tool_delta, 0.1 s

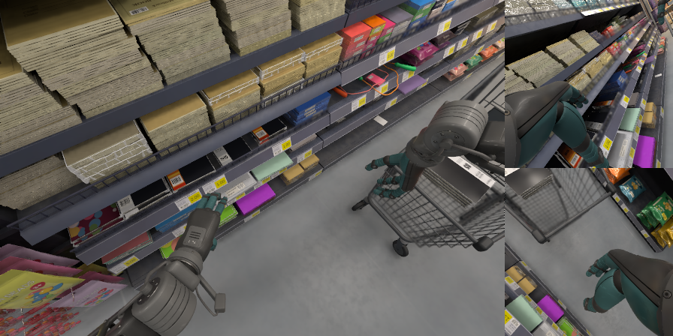R 314 521 293, -48 76 43, 57 65 -51, 50, tips 8 33 124, 23 92 128, 3 103 123, -12 97 122. L -86 557 167, 8 91 41, -19 42 -89, 96, tips 15 12 123, 21 -106 124, 4 -107 125, -12 -107 121. Base. Head -20 60. Camera 1354, 0 87 50, 100 0 0

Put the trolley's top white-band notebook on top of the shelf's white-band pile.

R501500499500500500500t500500500i500500500m500500499r500500500 L501500500500500500499t500500500i500500501m500500500r500500500 B516436481
